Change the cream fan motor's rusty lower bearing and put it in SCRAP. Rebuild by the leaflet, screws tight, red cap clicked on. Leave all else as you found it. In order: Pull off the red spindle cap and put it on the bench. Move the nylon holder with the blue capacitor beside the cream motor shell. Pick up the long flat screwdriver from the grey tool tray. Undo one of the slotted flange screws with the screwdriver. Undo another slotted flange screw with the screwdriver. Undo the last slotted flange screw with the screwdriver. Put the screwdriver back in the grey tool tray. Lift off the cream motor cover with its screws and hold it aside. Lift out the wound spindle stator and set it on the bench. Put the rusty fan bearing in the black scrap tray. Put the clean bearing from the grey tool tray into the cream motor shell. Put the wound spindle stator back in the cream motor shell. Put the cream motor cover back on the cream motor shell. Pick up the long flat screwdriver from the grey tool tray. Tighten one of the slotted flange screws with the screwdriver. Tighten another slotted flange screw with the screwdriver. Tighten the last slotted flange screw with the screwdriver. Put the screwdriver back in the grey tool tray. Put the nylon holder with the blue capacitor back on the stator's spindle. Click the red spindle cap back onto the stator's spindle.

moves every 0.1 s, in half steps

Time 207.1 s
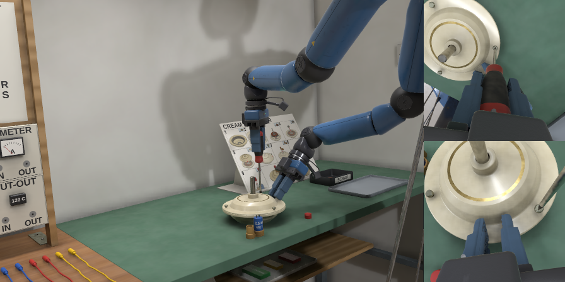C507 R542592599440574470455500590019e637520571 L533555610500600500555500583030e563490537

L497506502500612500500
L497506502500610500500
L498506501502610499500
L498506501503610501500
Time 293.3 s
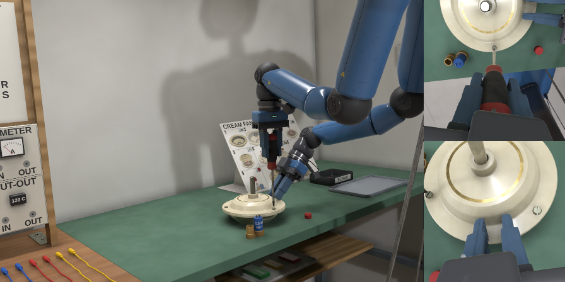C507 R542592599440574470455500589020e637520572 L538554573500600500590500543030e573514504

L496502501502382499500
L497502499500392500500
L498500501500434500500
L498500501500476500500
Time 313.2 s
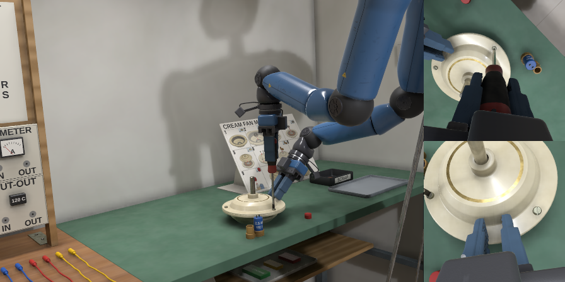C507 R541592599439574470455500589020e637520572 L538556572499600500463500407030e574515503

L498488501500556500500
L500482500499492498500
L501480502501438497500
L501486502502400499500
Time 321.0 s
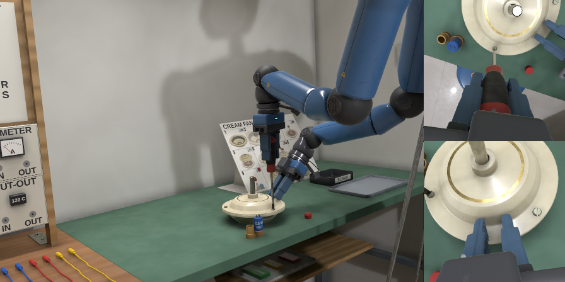C507 R541592599439574470455500590019e637520572 L537556573500600500575500567030e573514504

L501506502500602500500
L501506502500602500500
L501506502500602500500
L503502501500604500500
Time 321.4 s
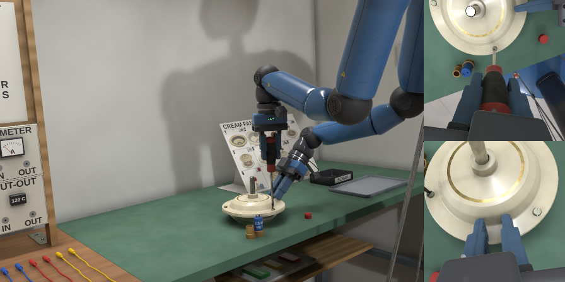C507 R541592599439574470455500590020e637520572 L537556573499600500600501496030e573514504

L503498501500594500500
R500506500 L500492500501542497500
L498486501499482498500
L498488501500432500500
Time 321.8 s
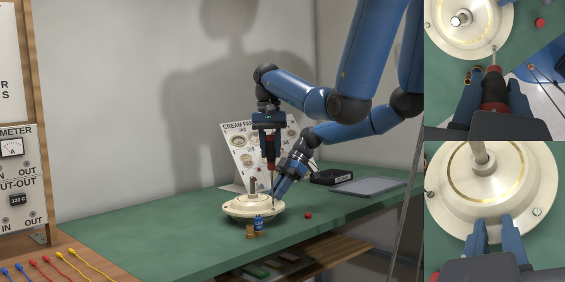C507 R541592599439574470455500589020e637520572 L537554573500600500598500481030e573514504

L498496501500398500500
L498500501500386500500
L498500501500384500500
L498500501500384500500
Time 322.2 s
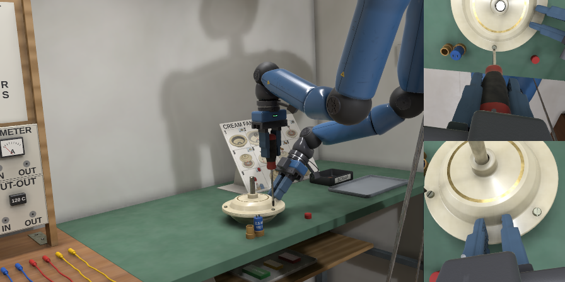C507 R541592599439574470455500589020e637520572 L537554573500600500585500553030e573514504

L497500499500384500500
L497500499502384499500
L497500499502384499500
L498502501500382500500
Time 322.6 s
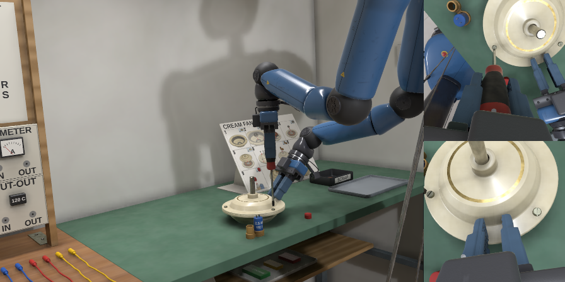C507 R541592599439574470455500589020e637520572 L537554573500600501512499599030e573514504

L500502500500382500500
L500502500500384500500
L499502498500384500500
L499502498500384500500
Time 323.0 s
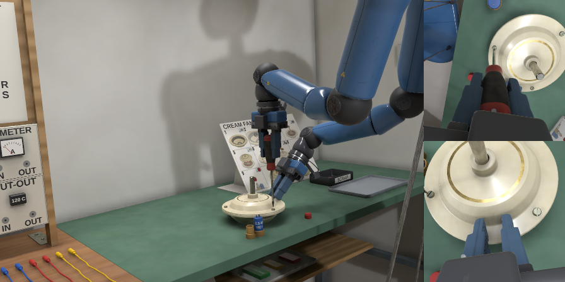C507 R541592599439574470455500589020e637520572 L537554573500600500431500572030e573514504

L500502500502390499500
L500500500502432499500
L500500500500476500500
hold
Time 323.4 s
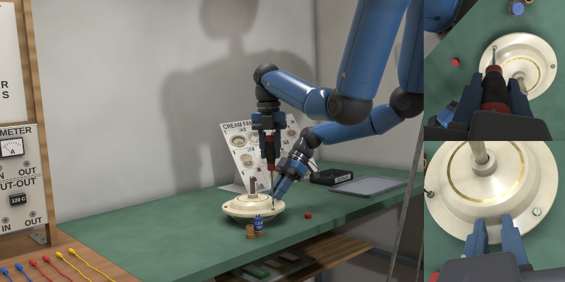C507 R541592599439574470455500589020e637520572 L537555572500600500404500527030e573515503

hold
L498498501500546500500
L498498501500592500500
L497498502500608500500
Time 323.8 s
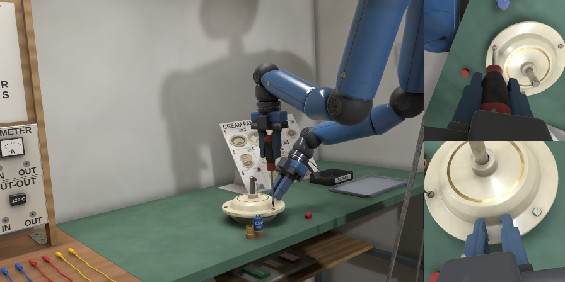C507 R541592599439574470455500589020e637520572 L537555572500600501419499558030e573515503

L498500504500608500500
L499500503500608500500
L501500502498608501500
L500500500498608501500
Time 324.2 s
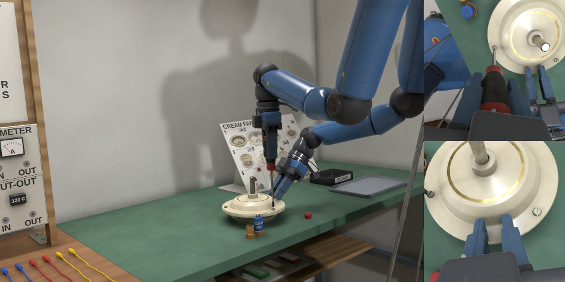C507 R541592599439574470455500589020e637520572 L537555573500600500497500600030e573514504

L498500501500602500500
L498500501500564500500
L498502501500522500500
hold
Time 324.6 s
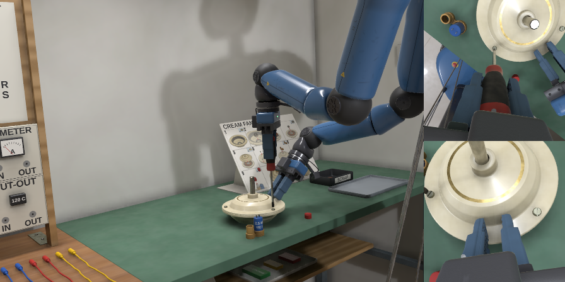C507 R541592599439574470455500589020e637520572 L537555573500600501536500593030e573514504

hold
hold
L500506500500490500500
L500514500500484500500
L500510500500498500500
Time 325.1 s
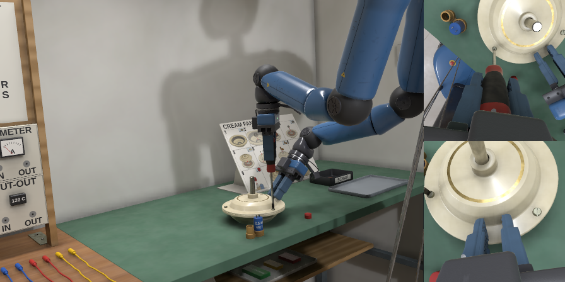C507 R541592599439574470455500589020e637520572 L537556573500600501530500596030e573514503

L500506500500514500500
L500506500499520498500
L498506501499518498500
hold
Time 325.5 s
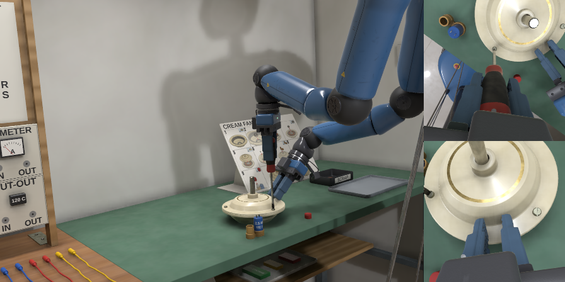C507 R541592599439574470455500590020e637520572 L537556573500600500540500591030e573514504

L500506500500504500500
hold
hold
L500506500500542500500
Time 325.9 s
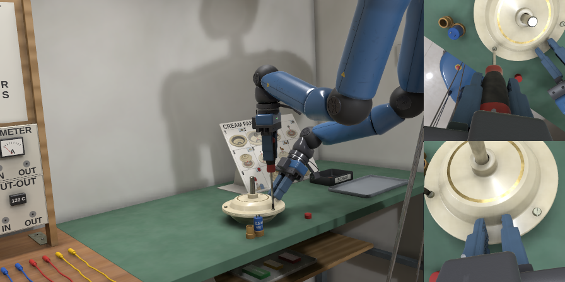C507 R541592599439574470455500590019e637520572 L537556573500600500542500591030e573514504

L501506502500586500500
L501506502500602500500
L501506502500602500500
L501506502500602500500
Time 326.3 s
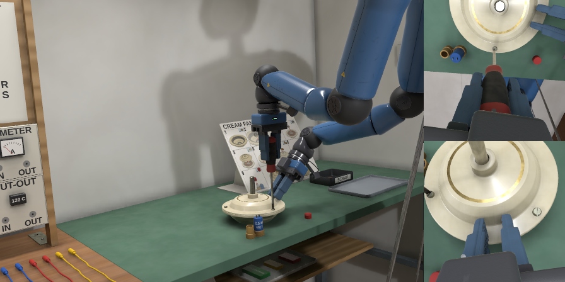C507 R541592599439574470455500590020e637520572 L537556573499600500590501543030e573514504

L503506501500604500500
L503502501500604500500
L503498501499592498500
L501492502501542497500
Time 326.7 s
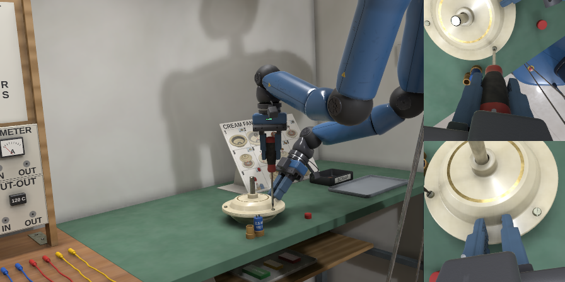C507 R541592599439574470455500590020e637520572 L538556573500600500595500470030e573514504

L498486501502482499500
L498488501500432500500
L498496501500398500500
L497500502500386500500
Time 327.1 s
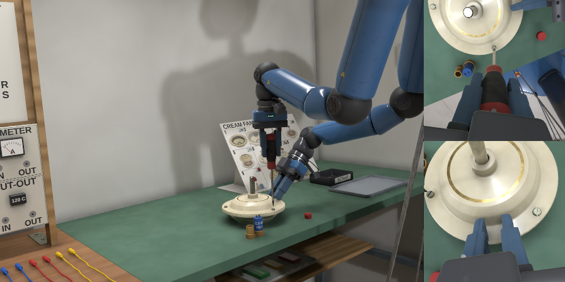C507 R541592599439574470455500589020e637520572 L537554573500600500600500501030e573514504

L496500501499384498500
L497500499499384498500
L497500499500384500500
L497500499500384500500
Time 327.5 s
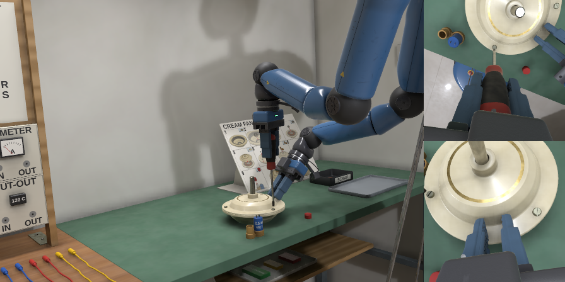C507 R541592599439574470455500589020e637520572 L537554573500600500554500584030e573514504

L499500498500384500500
L499502498500384500500
L499502498500382500500
L500502500500382500500
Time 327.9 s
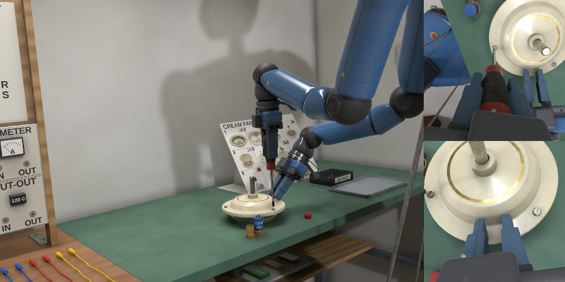C507 R541592599439574470455500589020e637520572 L537554572500600500468500595030e573514504

L500502500500384500500
L502502499500384500500
L502502499500392500500
L500502500500432500500
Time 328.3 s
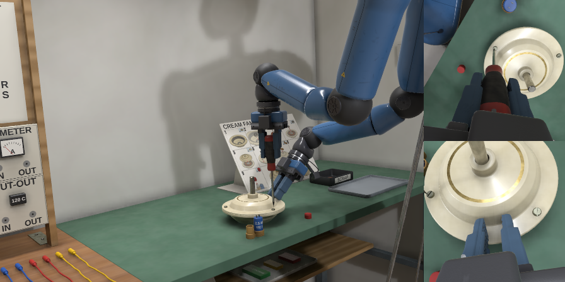C507 R541592599439574470455500589020e637520572 L537555572500600500411500546030e573514503

L498500501500476500500
hold
hold
L498498501500546500500
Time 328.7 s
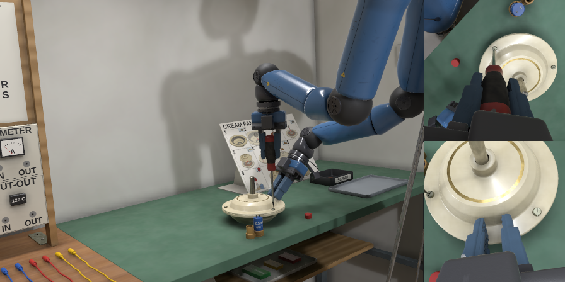C507 R541592599439574470455500589020e637520572 L537555572500600500404500527030e573514503

L498498501500592500500
L497498502500606500500
L498500504500606500500
L499500503500606500500
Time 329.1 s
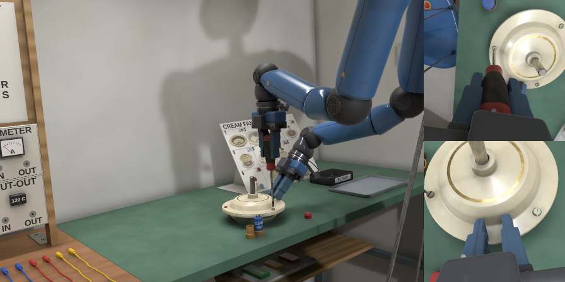C507 R541592599439574470455500589020e637520572 L537554572500600500440500580030e573514504

L499500503500608500500
L499500503500608500500
L499500503500600500500
L499500503500562500500
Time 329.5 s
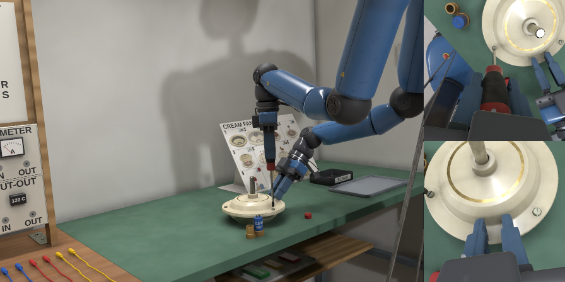C507 R541592599439574470455500589020e637520572 L537555573500600500516500599030e573514504

L498502501500522500500
hold
hold
hold
L500500500500502500500
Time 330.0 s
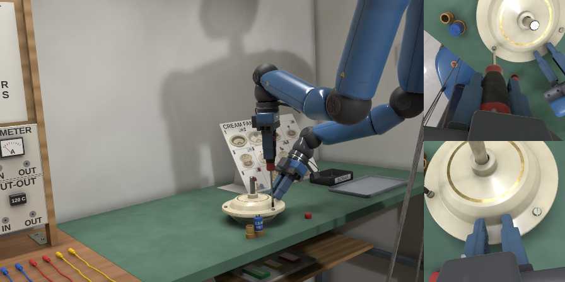C507 R541592599439574470455500589020e637520572 L537555573500600501534500594030e573514504

L502502499
L502508499500492500500
L500512500500486500500
L498508501500498500500
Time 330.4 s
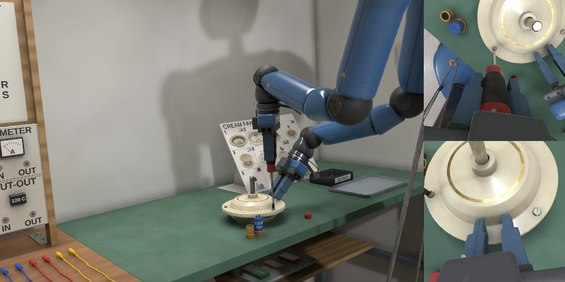C507 R541592599439574470455500589020e637520572 L537556573500600501530500595030e573514503

L500506500500512500500
L500506500500518500500
L498506501500518500500
L498506501499512498500
